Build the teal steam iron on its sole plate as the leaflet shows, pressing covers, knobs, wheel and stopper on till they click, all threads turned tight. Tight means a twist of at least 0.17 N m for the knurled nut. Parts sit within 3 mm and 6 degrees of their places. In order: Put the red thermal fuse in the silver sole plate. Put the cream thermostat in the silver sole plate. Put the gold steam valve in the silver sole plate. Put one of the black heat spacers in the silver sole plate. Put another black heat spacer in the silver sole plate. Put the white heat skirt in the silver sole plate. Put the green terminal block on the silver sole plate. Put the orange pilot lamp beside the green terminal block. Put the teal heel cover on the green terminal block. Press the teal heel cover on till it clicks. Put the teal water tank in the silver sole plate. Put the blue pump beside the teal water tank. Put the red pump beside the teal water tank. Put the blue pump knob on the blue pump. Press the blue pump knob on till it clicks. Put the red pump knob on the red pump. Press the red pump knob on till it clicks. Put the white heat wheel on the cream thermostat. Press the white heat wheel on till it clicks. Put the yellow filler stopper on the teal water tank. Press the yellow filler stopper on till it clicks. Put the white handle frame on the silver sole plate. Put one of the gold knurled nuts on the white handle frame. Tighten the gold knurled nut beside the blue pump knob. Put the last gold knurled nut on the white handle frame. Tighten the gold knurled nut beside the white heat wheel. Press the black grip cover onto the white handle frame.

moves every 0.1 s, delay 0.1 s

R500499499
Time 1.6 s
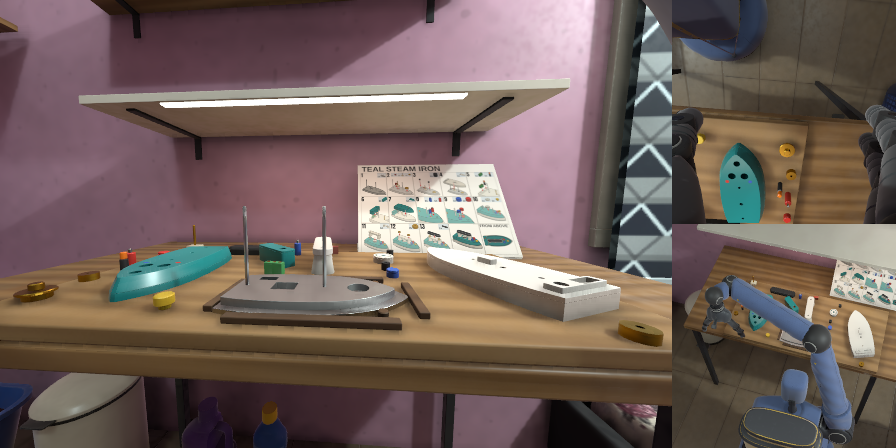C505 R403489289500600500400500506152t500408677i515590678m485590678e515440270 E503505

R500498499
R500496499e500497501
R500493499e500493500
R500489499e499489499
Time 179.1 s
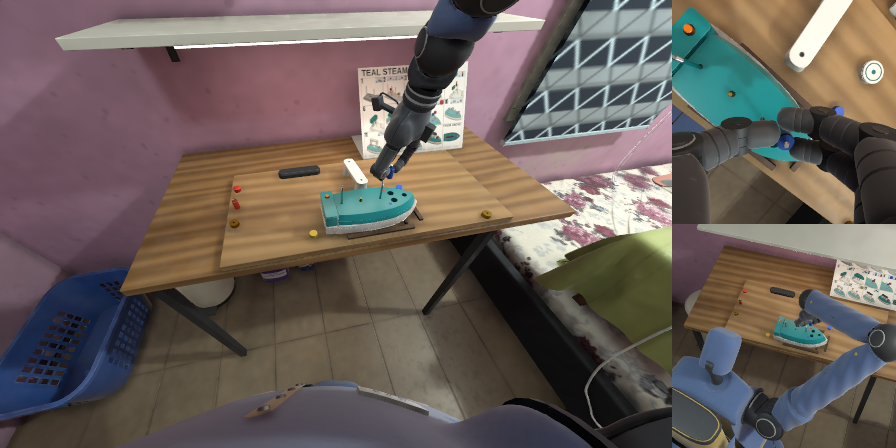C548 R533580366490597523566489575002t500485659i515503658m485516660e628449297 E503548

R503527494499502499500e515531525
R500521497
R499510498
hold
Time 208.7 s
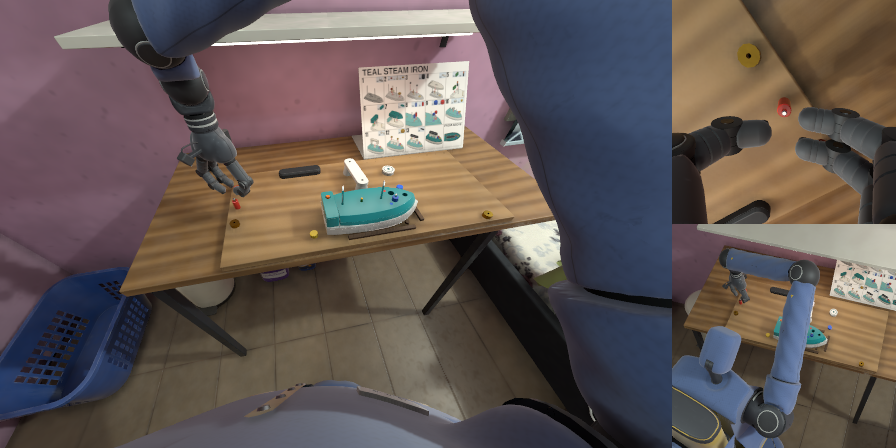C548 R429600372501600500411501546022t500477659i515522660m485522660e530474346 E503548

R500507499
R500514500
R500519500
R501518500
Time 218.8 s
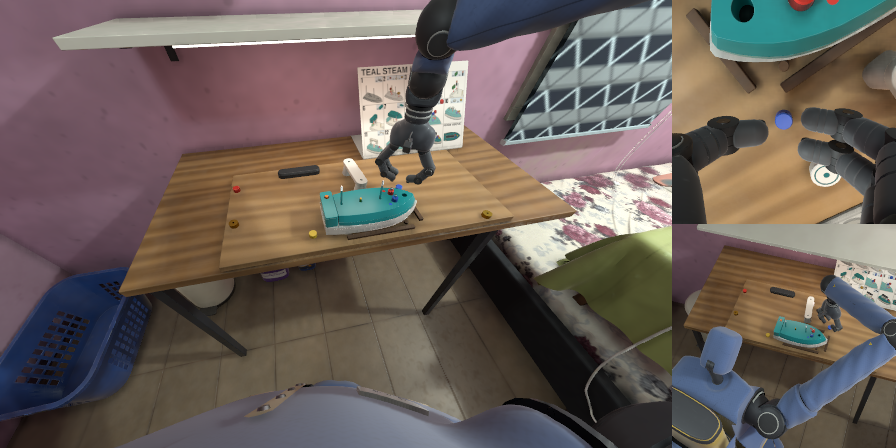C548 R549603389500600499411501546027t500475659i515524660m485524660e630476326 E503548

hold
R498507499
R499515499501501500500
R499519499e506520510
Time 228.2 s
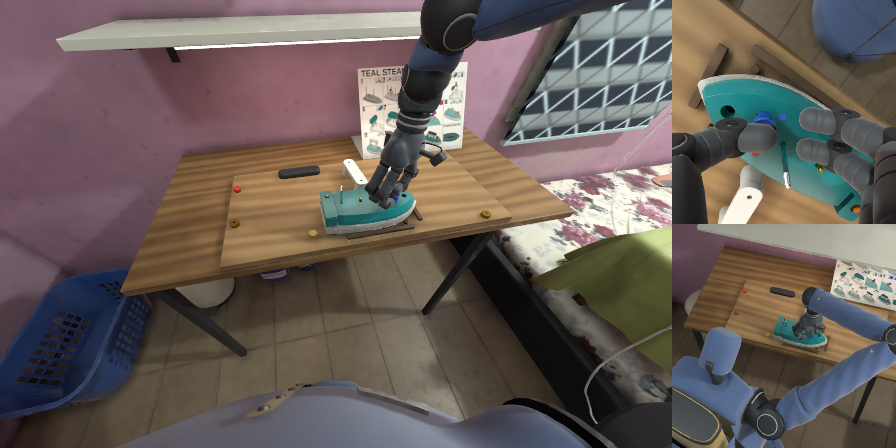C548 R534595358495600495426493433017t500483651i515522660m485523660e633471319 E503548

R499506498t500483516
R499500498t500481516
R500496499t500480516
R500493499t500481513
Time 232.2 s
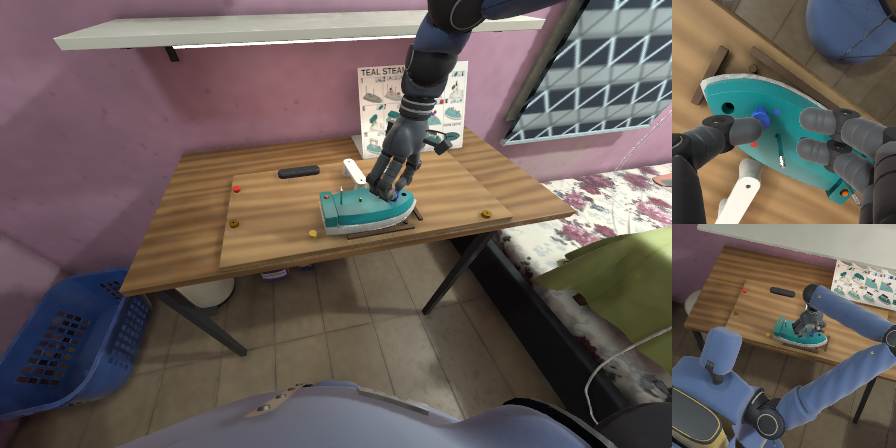C548 R534589357493599492427490433027t500473661i515522660m485523660e634468315 E503548

R495486500501499500500m500501500
R488476502501497500500i500501500m500501500
R470476507502493500500e475485506
R451484513502490500500e458484519
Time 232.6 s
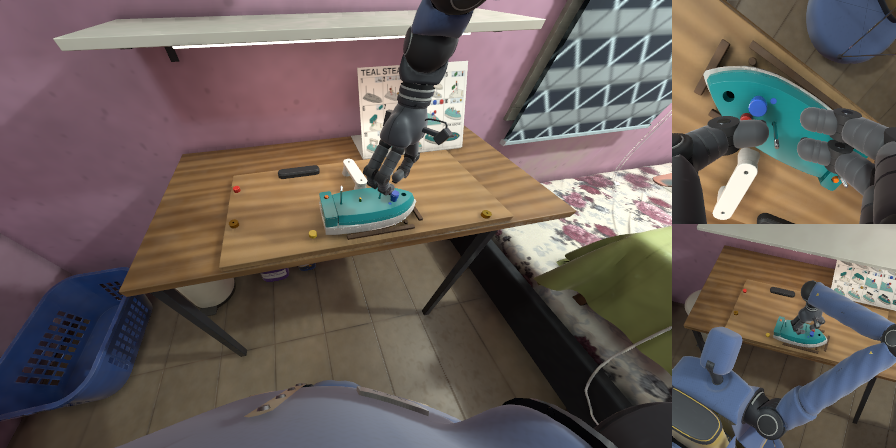C548 R531582358493600493429490431026t500475658i515523660m485523660e632466314 E503548

R440493516503488499500e448488527
R438498517503487500500e446492528
R438499516504486500500e445494526
R439499516504486500500e444495523
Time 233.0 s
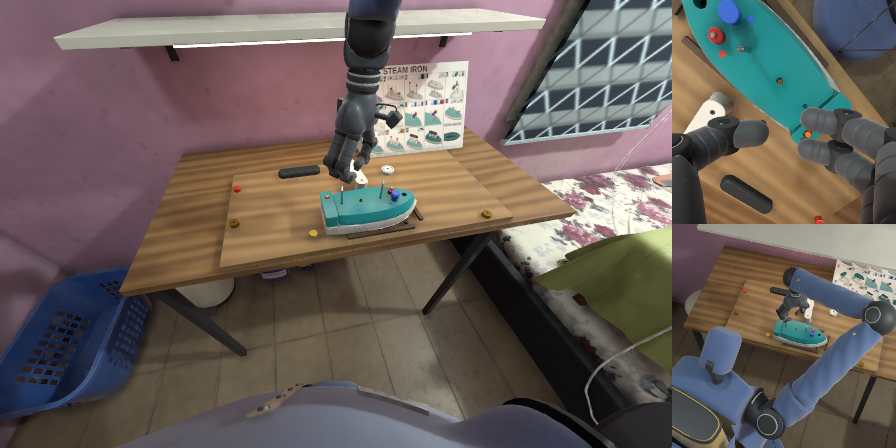C548 R503580366496600496445494417026t500475658i515523660m485523660e605459326 E503548

R438499516504487500500e443497520
R437500517504487500500e442498518
R437500517504486500500e441499516
R438500517504486500500e442500512
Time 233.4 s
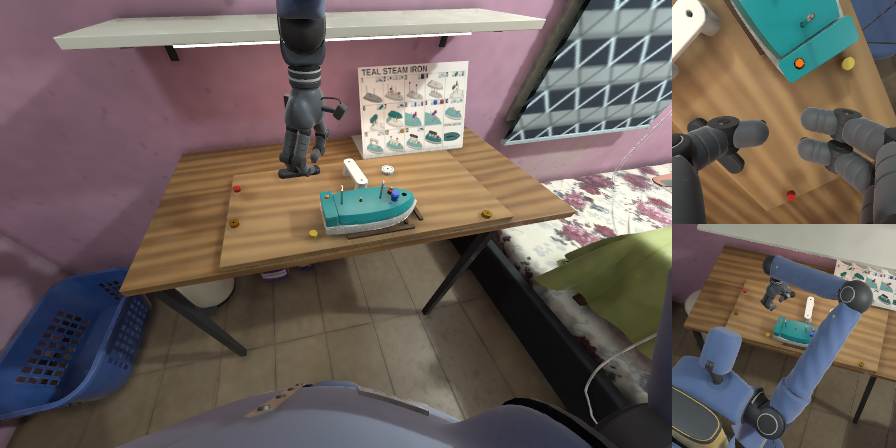C548 R478580374497600500462499407026t500475658i515523660m485523660e579457334 E503548

R438499517504487500500e440502509
R438499517504487500500e439503506
R437499517504486500500e438504504
R438500517504486499500e437505501
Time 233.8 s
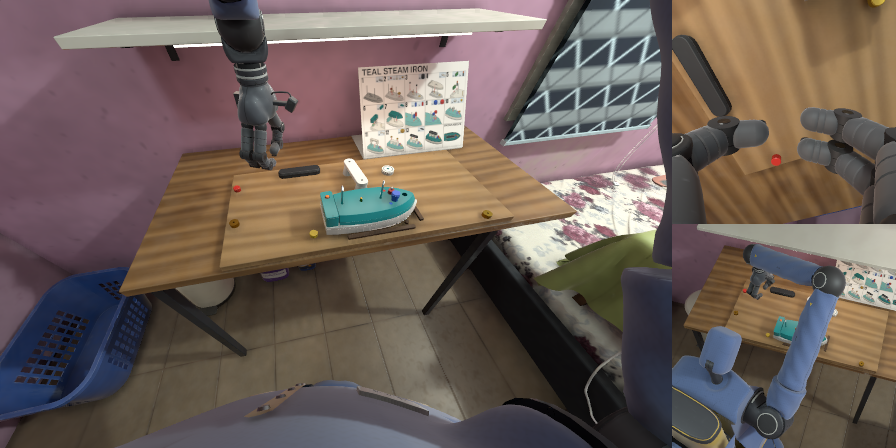C548 R455580380498600503479502402026t500475658i515523660m485523660e559457336 E503548

R438500517504487499500e436507498
R440503516503487499500e438511497
R448515515503489500500e446517501
R458530512503491500500
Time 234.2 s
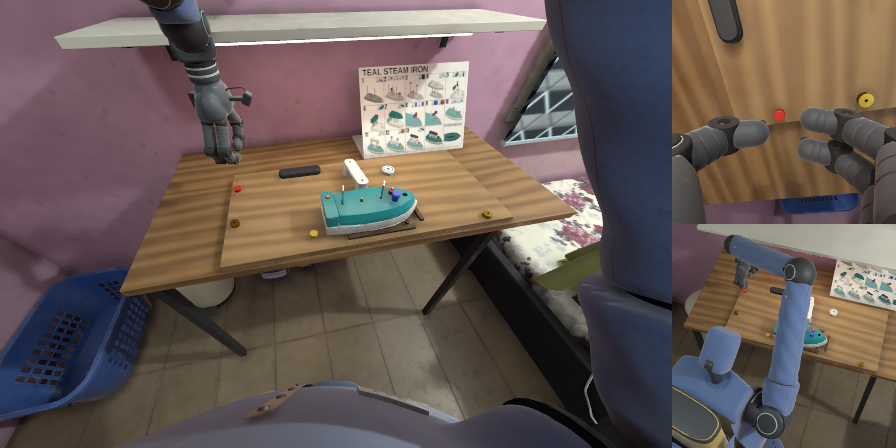C548 R428583388499600506500506400026t500475658i515523660m485523660e526461335 E503548

R477542507503495500500
R492547502
R501538501
R502525500
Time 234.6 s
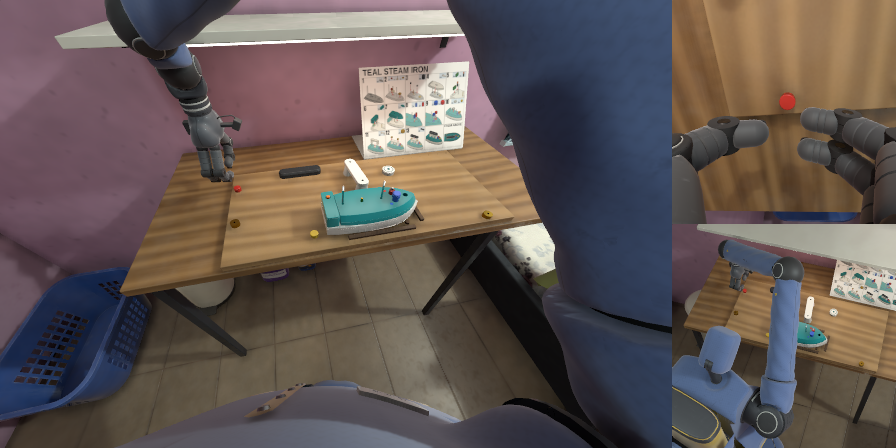C548 R421599390500600508504508400026t500475658i515523660m485523660e518469339 E503548

R502511499
hold
hold
hold
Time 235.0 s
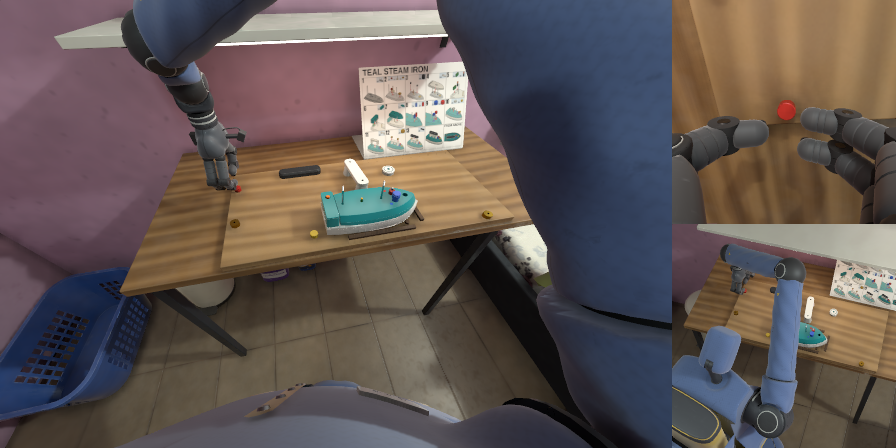C548 R422604390499600509504509400026t500475658i515523660m485523660e518473342 E503548

hold
hold
hold
R501499499
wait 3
R499510500495499499500
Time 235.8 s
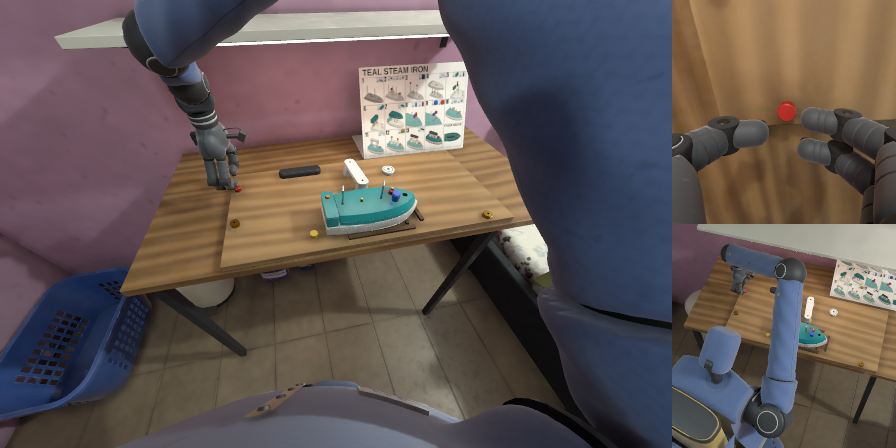C548 R422604390499600509504509400026t500475658i515523660m485523660e518473342 E503548

R498521501492499498500
R498526501493500499500e488522510
R499521499e492515507
R500510498500500500500e497509504
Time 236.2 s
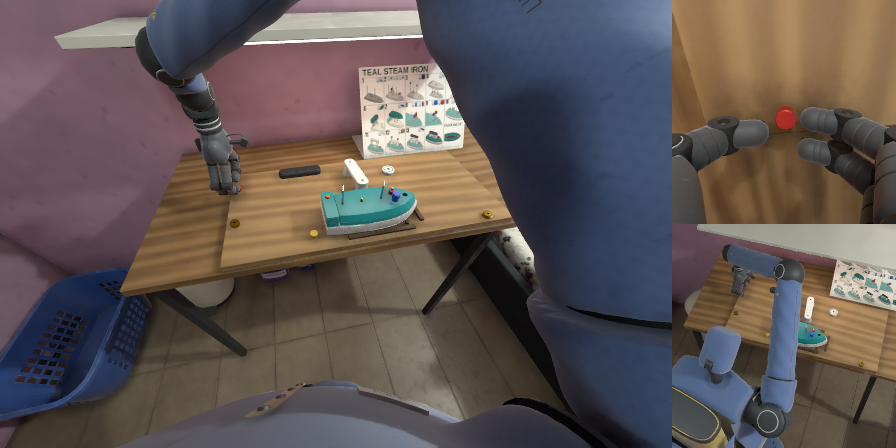C548 R422613391501600500505500400026t500475658i515523660m485523660e515480345 E503548

R500502498
hold
Rt500504500i500496500m500496500
Rt500505500i500495500m500495500
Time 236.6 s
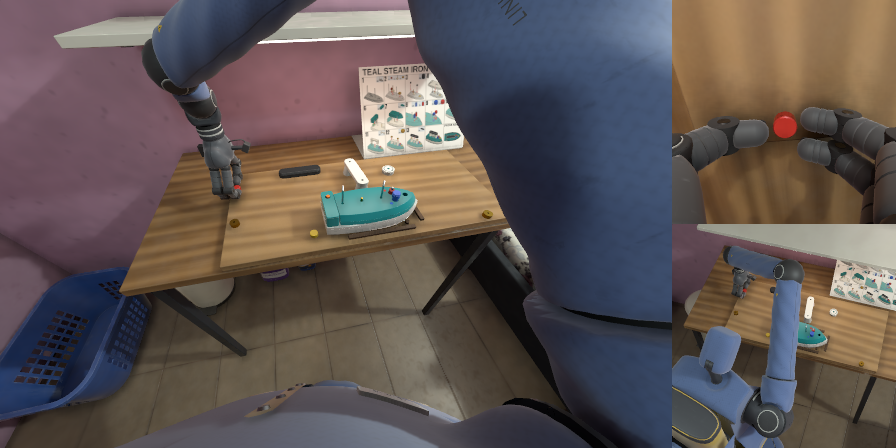C548 R421614390501600500505500400026t500475658i515523660m485523660e514481346 E503548

Ri500495500m500495500
Rt500503500i500495500m500495500
Rt500503500i500495500m500495500
Rt500499500i500500499m500500499
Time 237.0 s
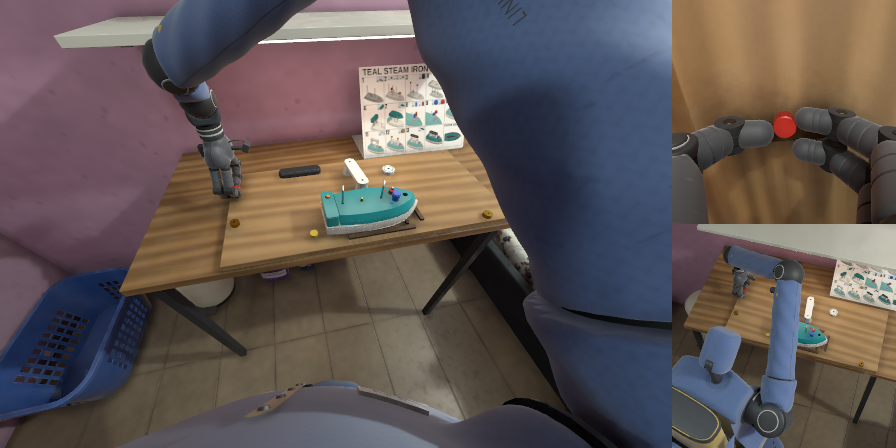C548 R421614390501600500505500400015t500480659i515518660m485517660e515481346 E503548

Rt500500499i500499499m500500499
Rt500502498i500498498m500499499
Rt500503498m500498499
R500497499t500504498i500496499m500497499
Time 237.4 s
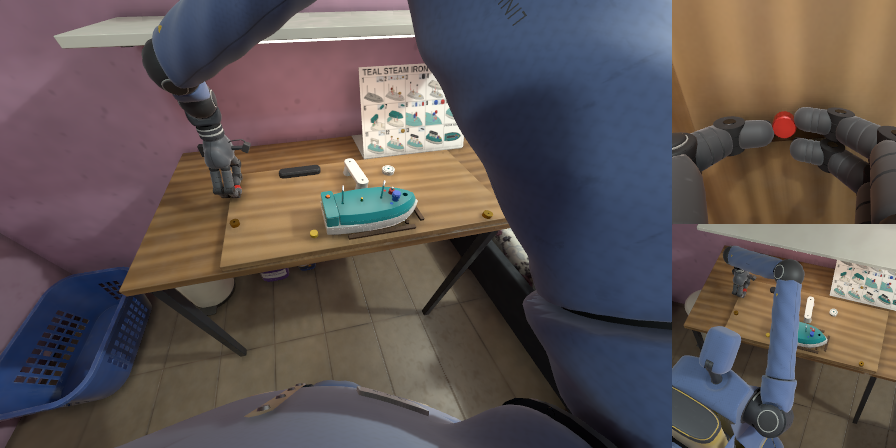C548 R421614390501600500505500400015t500480658i515518660m485516659e515481346 E503548

R500494499i500495499
R500489499t500503499m500498500
R500486499t500503499
R500489499t500504499i500495498m500498500
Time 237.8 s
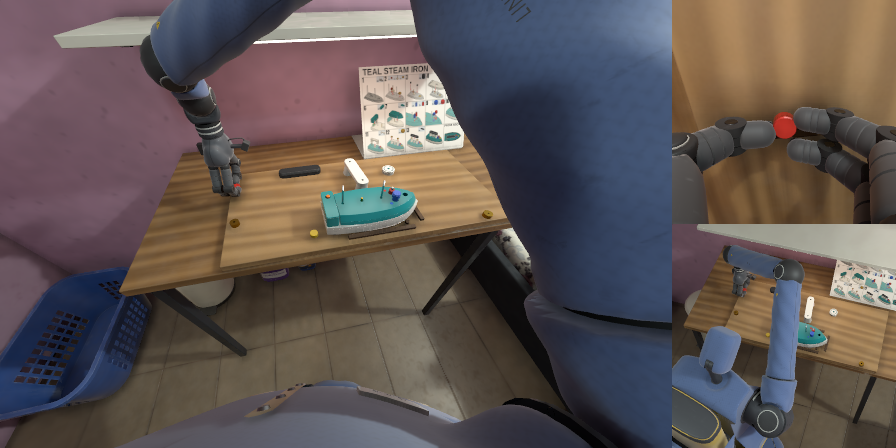C548 R421611390501600500505500400012t500481657i515517660m485513658e515479345 E503548

hold
Ri500494498
hold
R501497499
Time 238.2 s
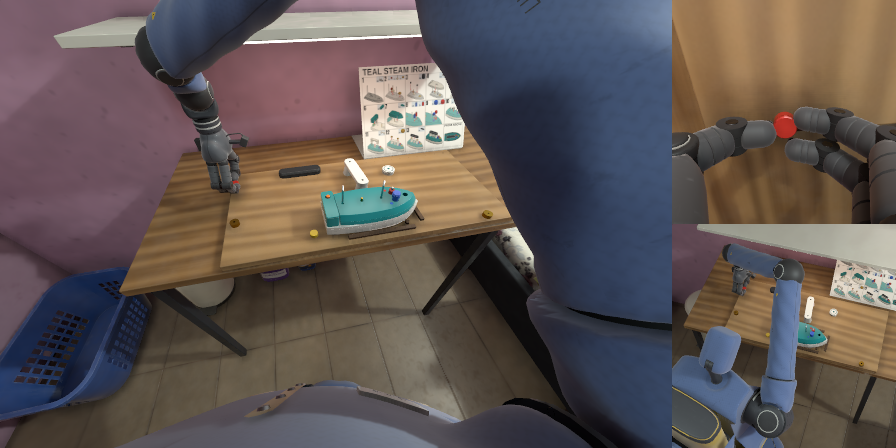C548 R421610390501600500505500400011t500482658i515517660m485512658e515479344 E503548

R504487498500502500500
R510478497500505500500
R523478495500511500500
R537483493499517500500
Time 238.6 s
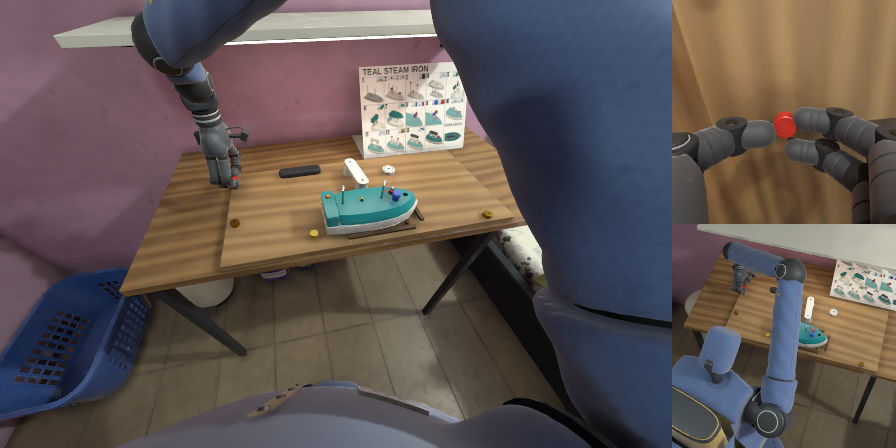C548 R426603389501600500497500400010t500482658i515517661m485512658e521475344 E503548

R550485491499523500500e552490508
R558485490499527500500e560490507
R562484488499529500500e565493505
R564485488499530499500e566496503
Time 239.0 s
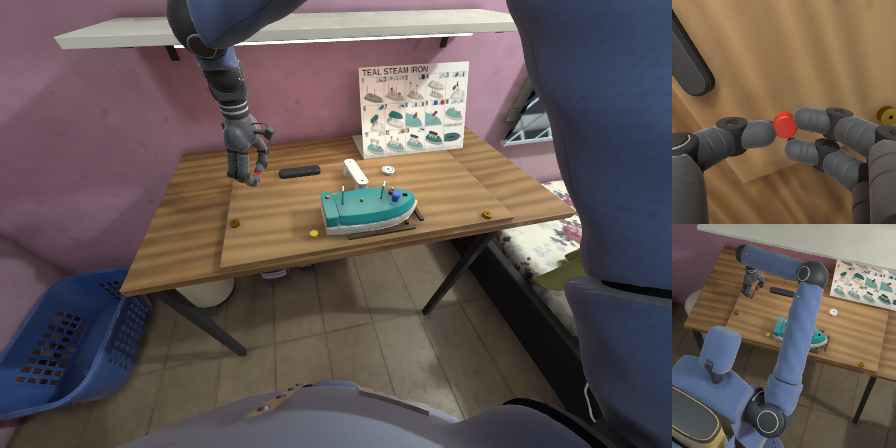C548 R446599386500600500465500406010t500482658i515517661m485512658e539471346 E503548

R563486488499530499500e564497499
R563485488499530499500e564497496
R562485488498530499500t500504499i500493497m500499500e563499493
R561485488498530499500e561499490
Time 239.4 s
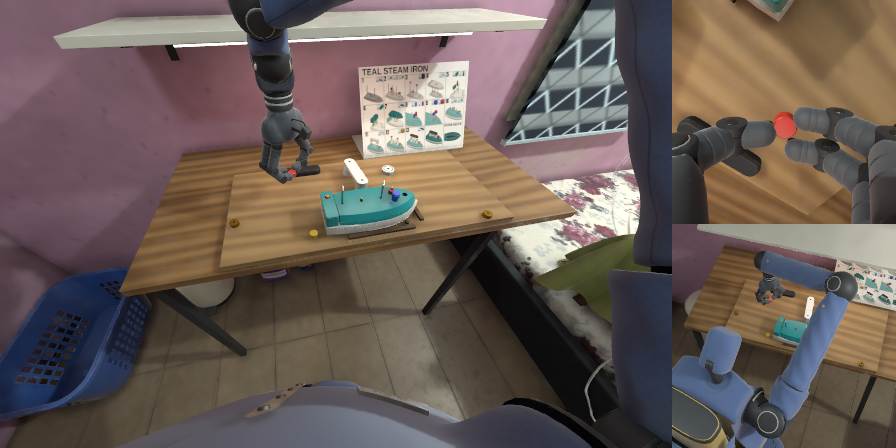C548 R472592381499600500429499430010t500482658i515517661m485512658e568469345 E503548

R562486488498530499500e560500487
R562486488498530499500e560501484
R562486489498530499500e559502480
R562486489498529498500e557503477
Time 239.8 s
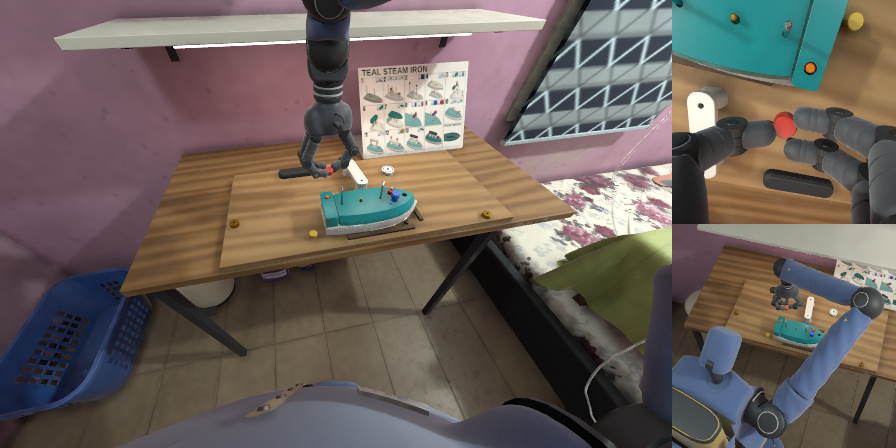C548 R498587376498600498405498467010t500482658i515517661m485511658e595469339 E503548

R562485488499529498500e556504474
R560486488499529498500e554504473
R554487490498527499500e545501472
R545490491498522499500e531491469
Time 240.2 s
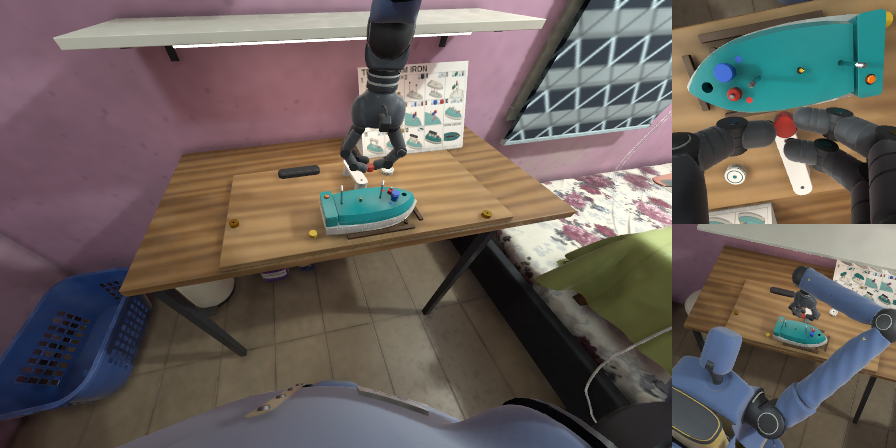C548 R524581371498600498400499509010t500482658i515517661m485511658e620470327 E503548

R531498494499516498500e519491477
R519504496499510498500e512499489
R508505498
R502501499500501499500
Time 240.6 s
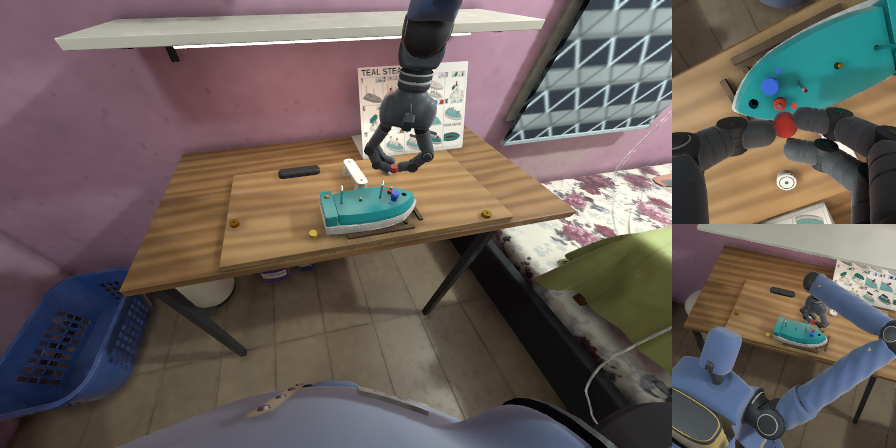C548 R537581369499600496405500530010t500482658i515517661m485511658e630468318 E503548

hold
hold
R499499499500500500500
hold
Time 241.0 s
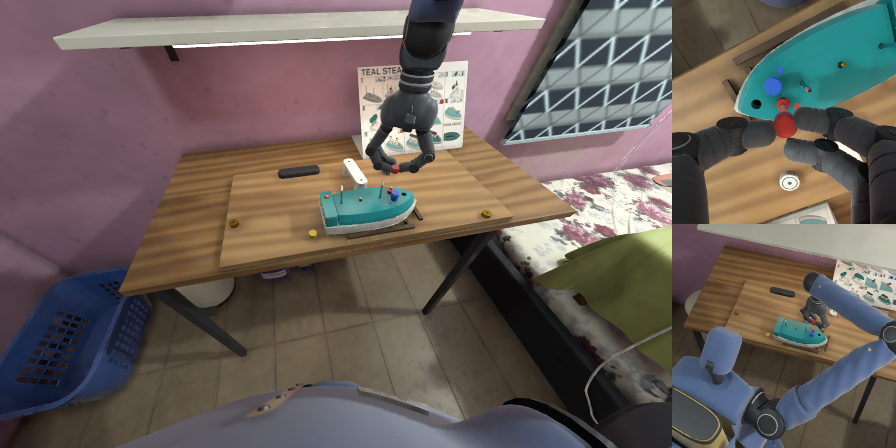C548 R537581369499600497405500530010t500482658i515517661m485511658e630467318 E503548

hold
R498499499
hold
hold
hold
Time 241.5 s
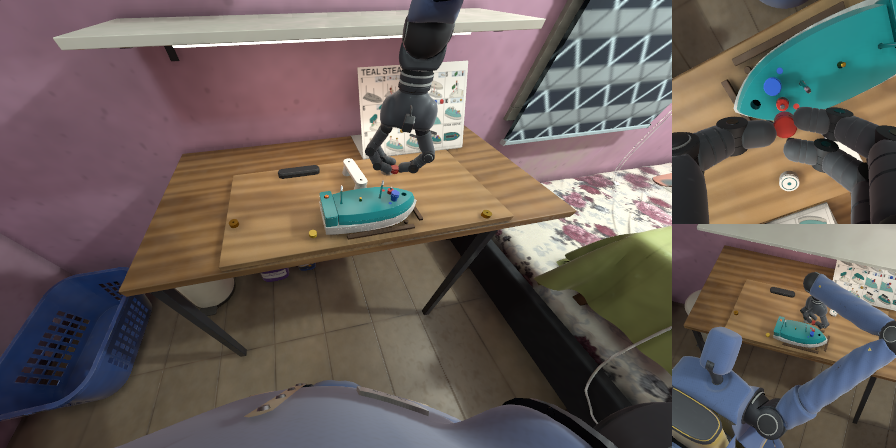C548 R537581369499600497405500530010t500482658i515517661m485511658e630468318 E503548

R500508499
R500517499
R501522499499500500500
R500521499
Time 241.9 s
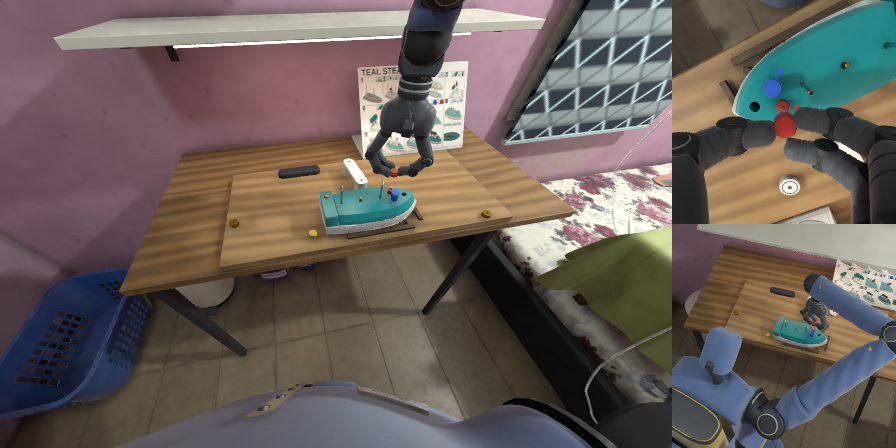C548 R537586369499600497405500530010t500482658i515517661m485511658e631471321 E503548

R500517499e503510507
R499510499500500501500e503506503
R499504498
hold
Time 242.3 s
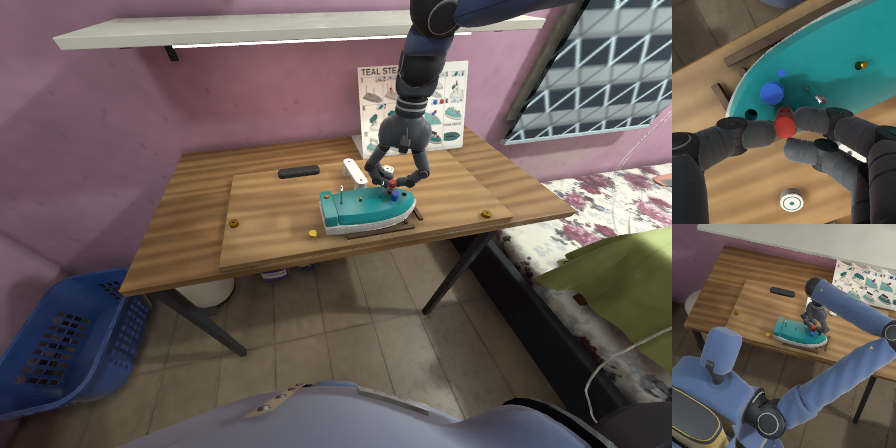C548 R537593369498600496405500530010t500482658i515517661m485511658e631474322 E503548

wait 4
R499498499
hold
hold
hold
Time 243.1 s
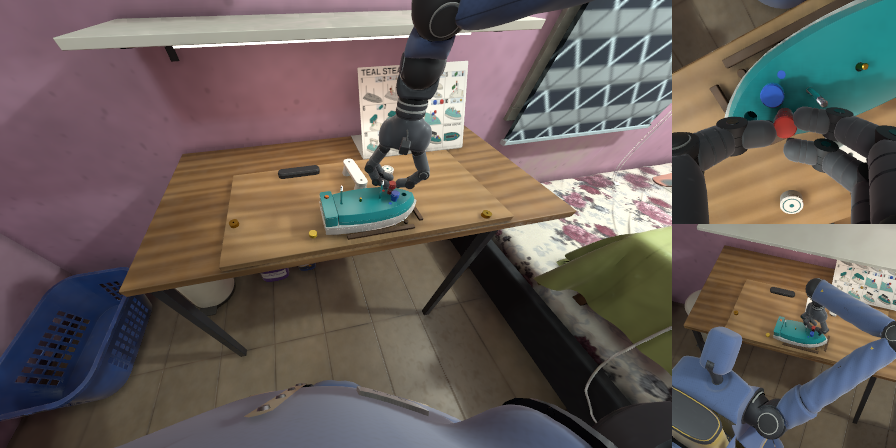C548 R537593369498600496405500530010t500482658i515517661m485511658e631474322 E503548

R499500500i500492496
R499501500500500499500
R499504500
R499505499
R499503499
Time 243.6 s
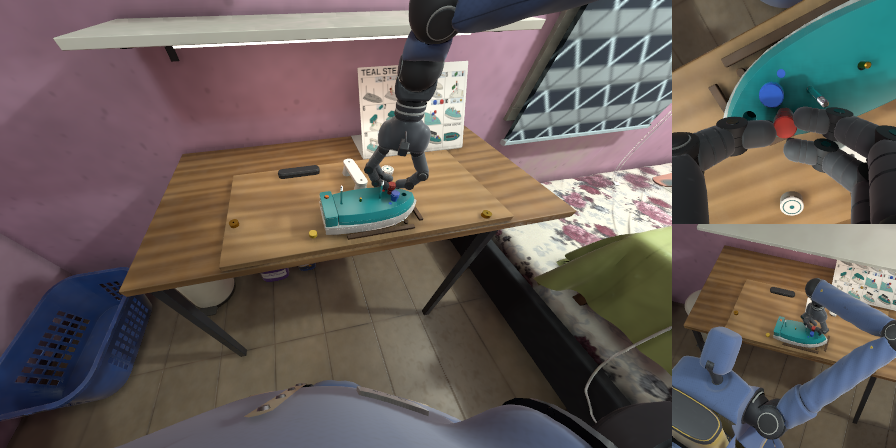C548 R537595369499600495405500530010t500482658i515517660m485511658e631475324 E503548

R499500499
hold
hold
hold
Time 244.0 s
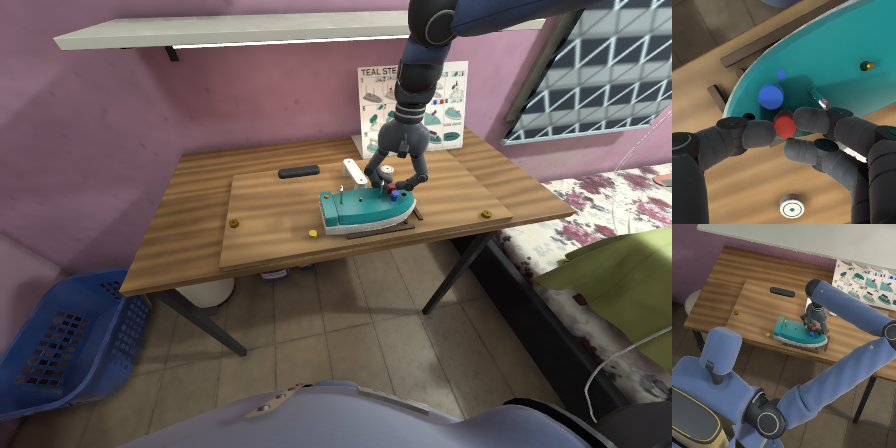C548 R537595369499600496405500530010t500482658i515517660m485511658e631475324 E503548

Rt500502499i500496498
Rt500499500i500499500
Rt500498500i500501500m500502500
Rt500497500i500503500m500503500
Rt500497500i500504500m500505500
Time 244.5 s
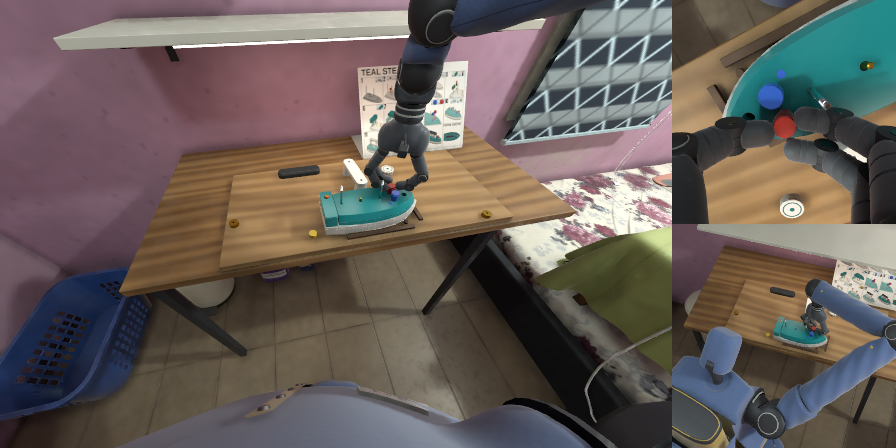C548 R537595369499600496405500530012t500480659i515518661m485511658e631475324 E503548

Rt500495500i500506500m500508501
Rt500497500i500503499m500508501
Rt500499500m500506501
hold
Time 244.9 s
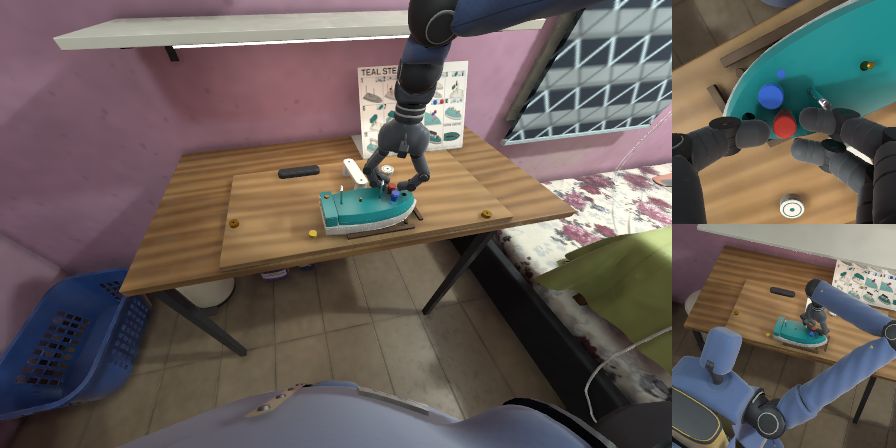C548 R537595369499600496405500530023t500476659i515523661m485519659e631475324 E503548

Rm500502501
hold
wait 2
R499490499
R497482499501500501500
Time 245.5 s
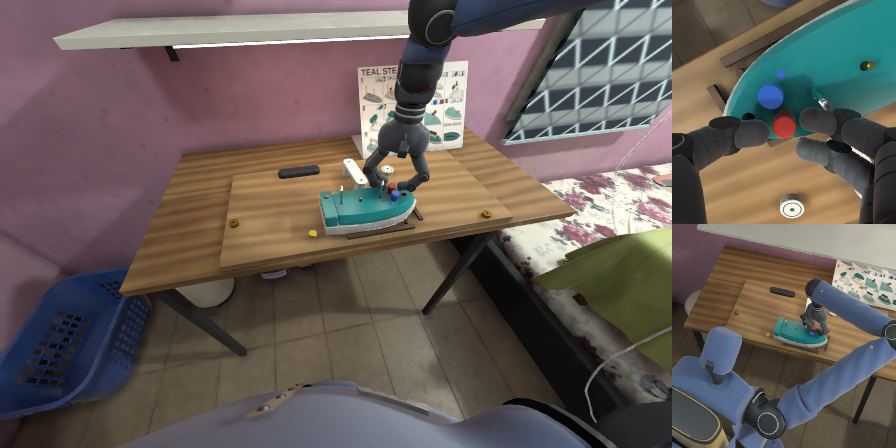C548 R537595369499600495405500530024t500476659i515523660m485522660e631474323 E503548

R492481499503500503500
R488488498505500505500
R488496499504500505500
R490504499503500504500e508507499
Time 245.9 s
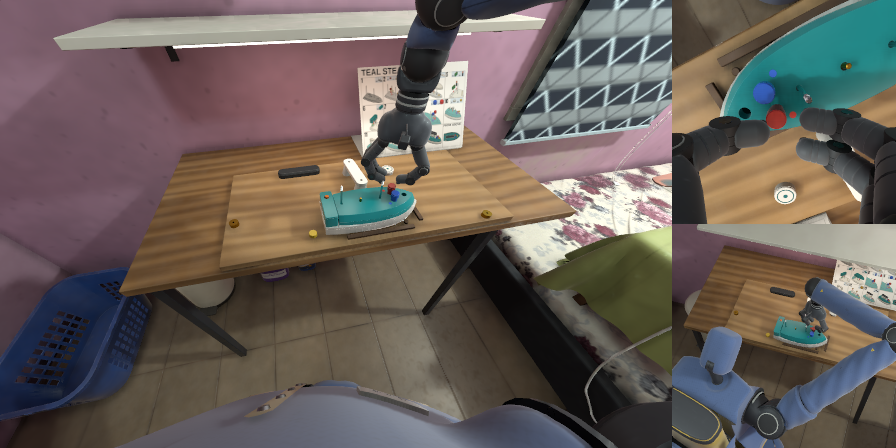C548 R534589369494600500405494530024t500476659i515523660m485522660e634474321 E503548

R494512499e505509504
R497517499501500501500e504511506
R499517499
R499517499
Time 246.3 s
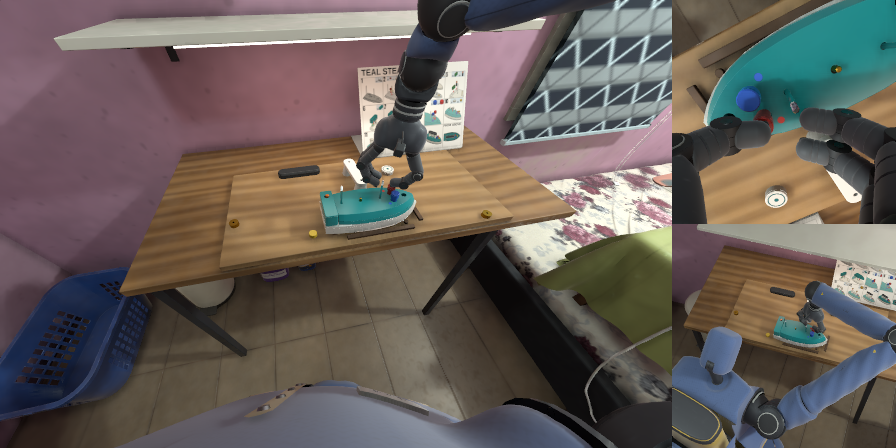C548 R532593369492600502405491530022t500478655i515523660m485522660e634476322 E503548

R499517499t500495506
R499516500t500492509
Rt500490511
Rt500489513
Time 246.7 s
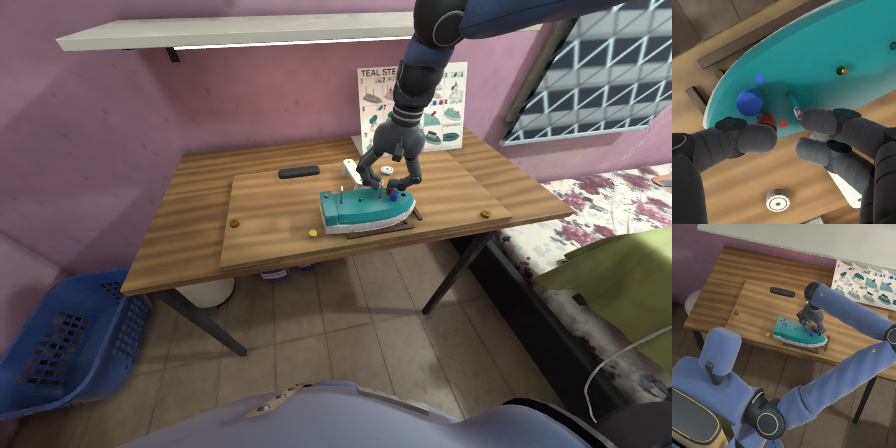C548 R532595370493600502405493530017t500483650i515523660m485522660e633477324 E503548

Rt500487514
Rt500485515
R499514499t500484516
R499508499t500482517
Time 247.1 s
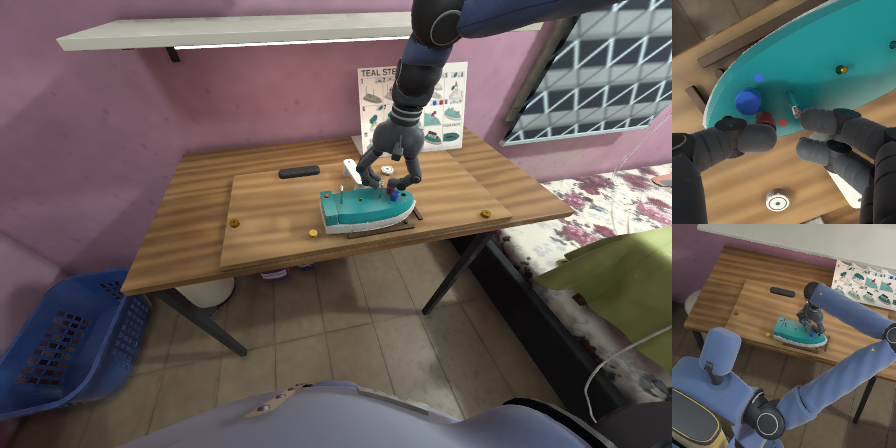C548 R532595370494600502405493530018t500482651i515523660m485522660e633476324 E503548

R500501498t500481517
R500496498t500481516
R501493498t500482513e509500492
R501491498
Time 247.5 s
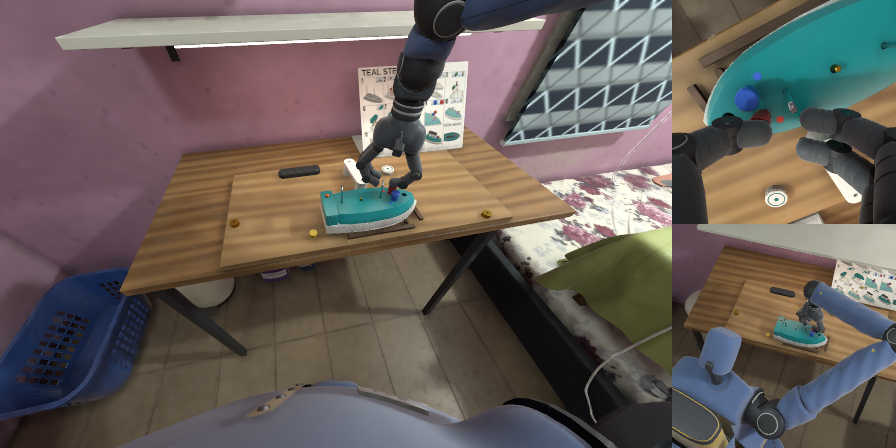C548 R532591370493600502405492530025t500475661i515523660m485522660e634475321 E503548

R500491498t500488506
R499494498t500494502
Rt500500498
Rt500507495
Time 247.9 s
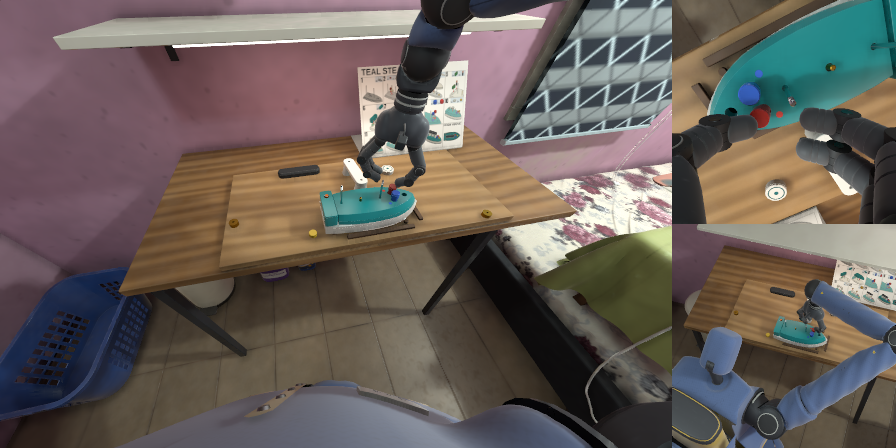C548 R532588369492600502405491530037t500463669i515523660m485522660e635474320 E503548

Rt500511492
Rt500510493
R499498500500499500500t500501495i500506500m500506500
R500492504501490499500t500492498i500511500m500511500
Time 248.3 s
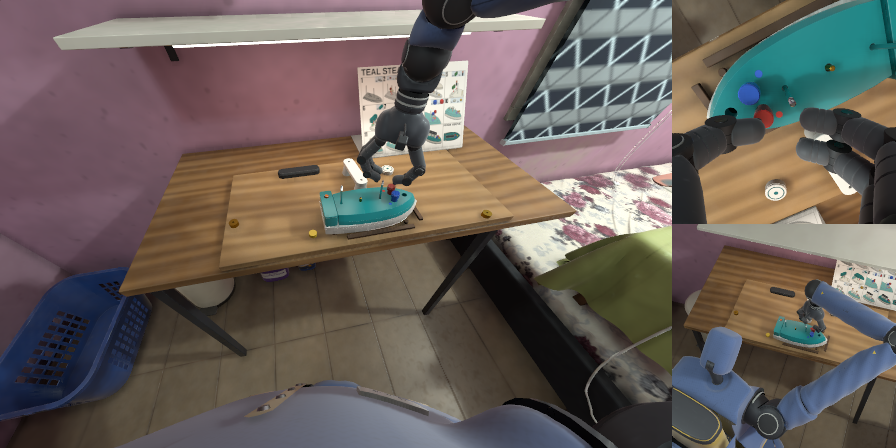C548 R532588369491600503405491530026t500474660i515523660m485522660e635474320 E503548

R501488508503479499500
R502490511504467498500e497492496
R504495514504459498500e494492498
R503498517504455497500e493492500
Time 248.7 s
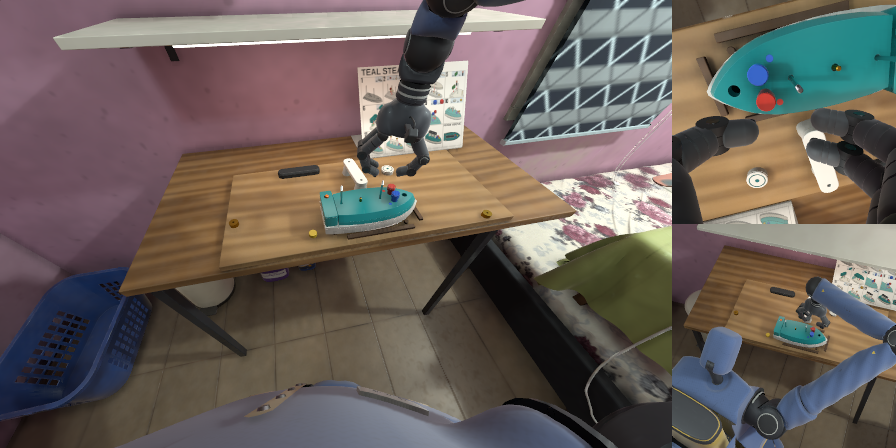C548 R533585373492600503401492494045t500465659i515533660m485533660e633470318 E503548

R504499517505454497500e492494501
R504499516505455497500e493494501
R504499516505455497500e493494501
R503499516505454497500e491494501
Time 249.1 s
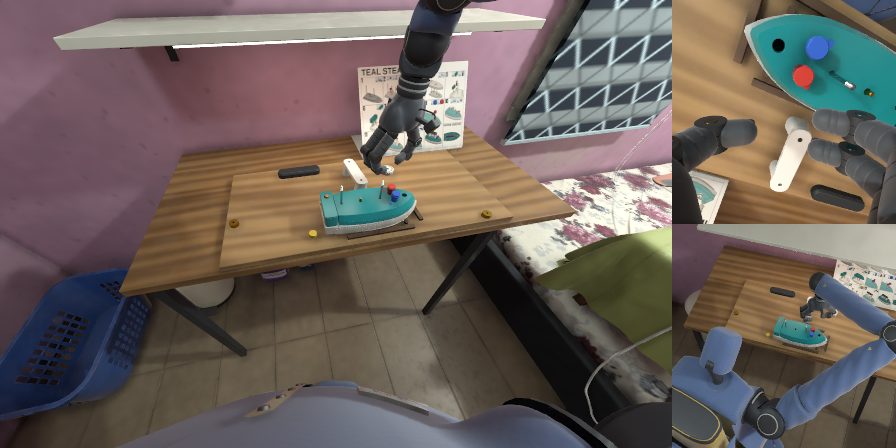C548 R535585381493600504426497433046t500465659i515534660m485533660e629467318 E503548

R503499516504455497500e490493501
R504499517504455497500e489493501
R504499517504454497500e489492501
R503499516505454496500e489493501
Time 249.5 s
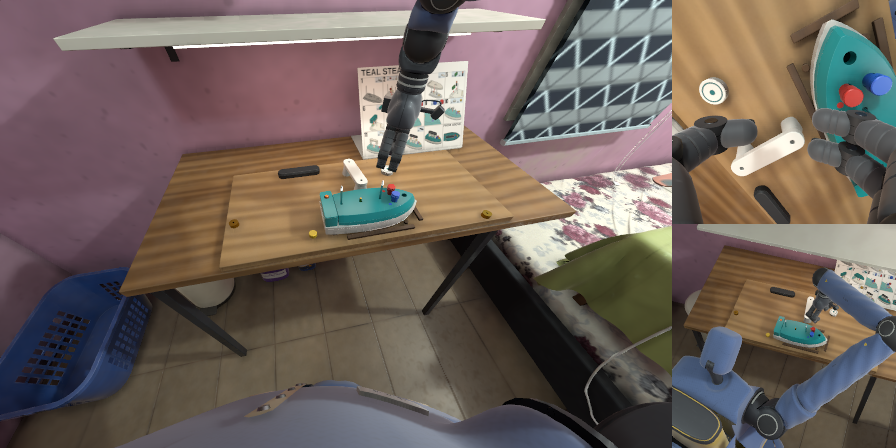C548 R538585388494600504484503401046t500465659i515534660m485533660e624463318 E503548

R503499516504455496500e488492501
R504499516504455496500e487492501
R504498516504454496500e487492501
R504498516503454496500e487492501
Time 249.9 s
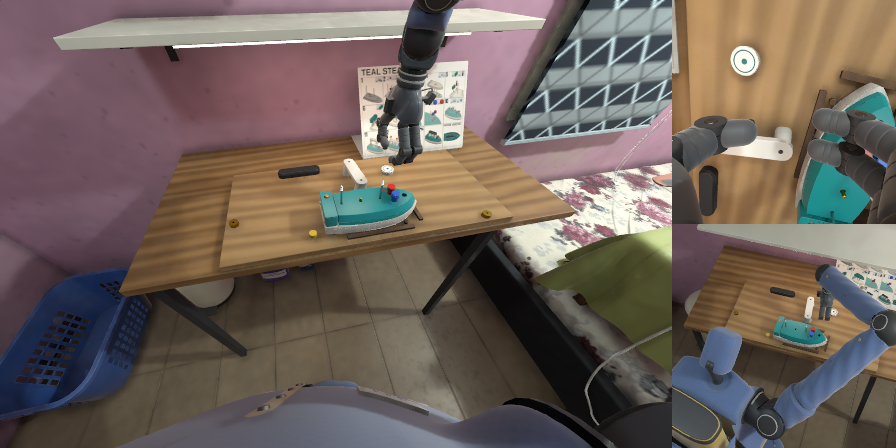C548 R539585395496600505541507409046t500465659i515534660m485533660e620460319 E503548

R503499516503454496500e484492502
R503499517503453496500e483491501
R504499517503452496500e482491501
R504499517503452496500e482491501
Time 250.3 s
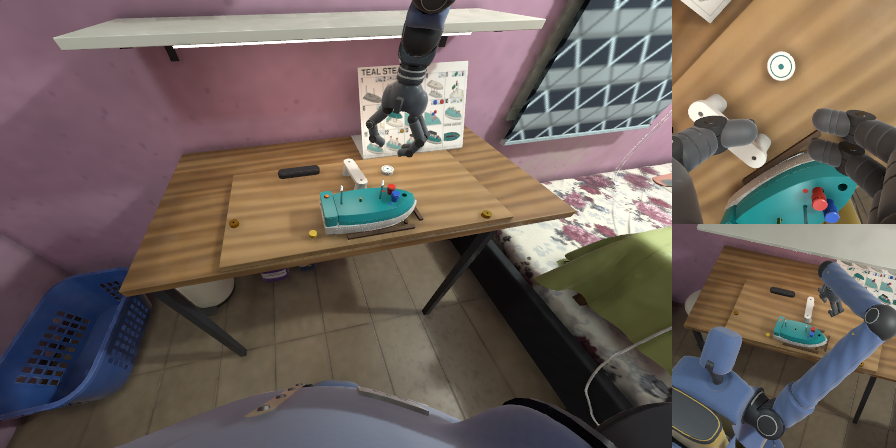C548 R542585403497600506593505464046t500465659i515534660m485533660e611455318 E503548

R504500517503452496500e481492503
R504502518503451495500e479493504
R504513516502457496500e488505512
R502532511502469497500e509528525
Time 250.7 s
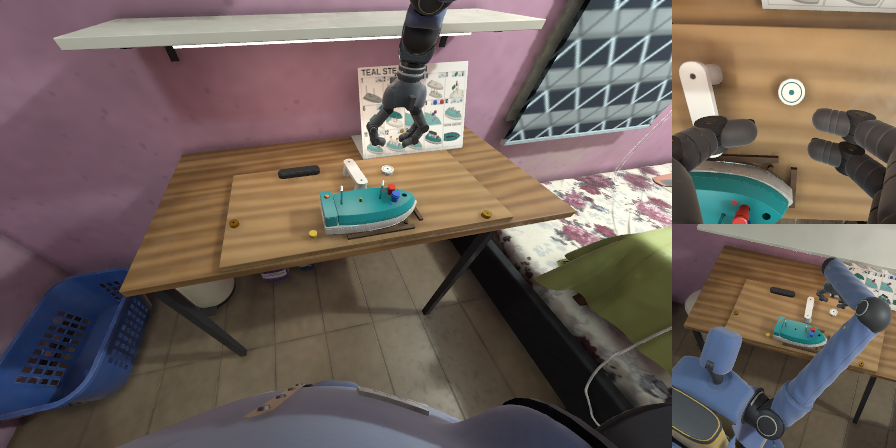C548 R544586411498600507594499533046t500465659i515534660m485533660e603452320 E503548

R502542506501483498500e523542531
R502536502501493499500e524541526
R500520499e518529516
R498506497e509515508
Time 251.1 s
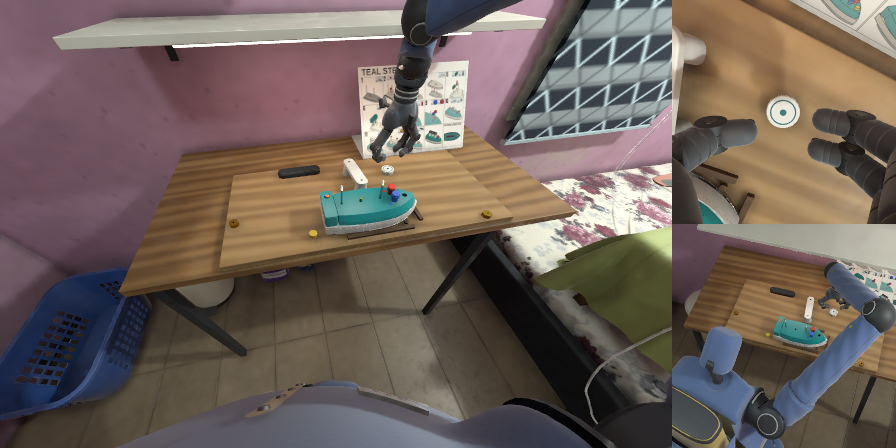C548 R545602413499600507584497554046t500465659i515534660m485533660e611467329 E503548

hold
hold
hold
R499508501497500499500e501514512
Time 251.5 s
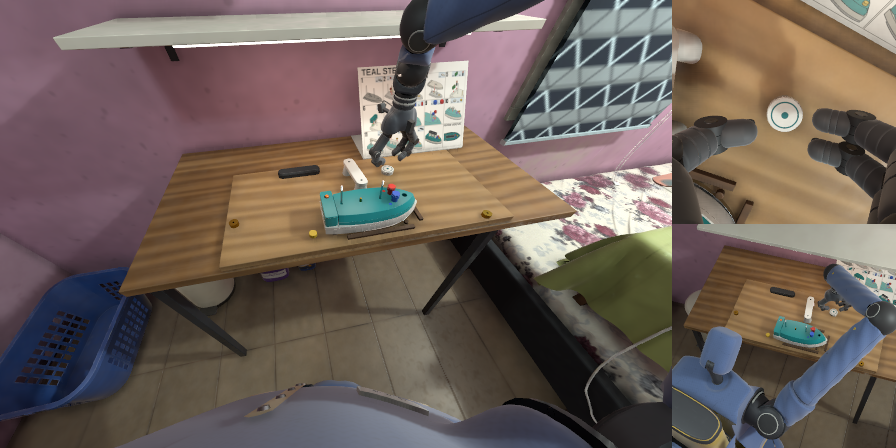C548 R545602413499600508584496554046t500465659i515534660m485533660e612467330 E503548

R498516501494500499500e501526521
R498521501494501499500e503532523
R499519501496501499500e505532519
R499516500498500499500e506527515
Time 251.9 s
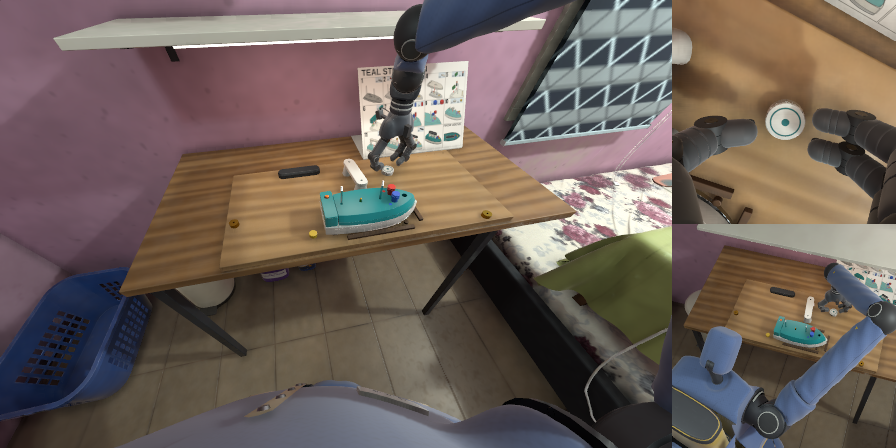C548 R544609413500600502584499553046t500465659i515534660m485533660e613476336 E503548

R499512499e506521511
R499506498e504512506
hold
hold
